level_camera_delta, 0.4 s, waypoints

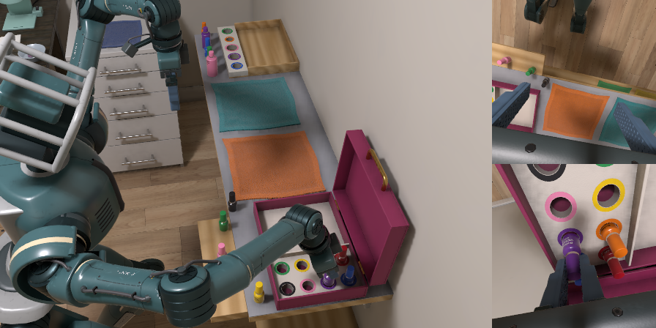R 192 1032 694, 38 92 7, -17 0 98, 16. L -177 754 1011, 0 100 0, -17 0 98, 110. Base. Camera 1910, 0 70 71, 100 1 0

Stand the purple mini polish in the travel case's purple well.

R500514500500500500493
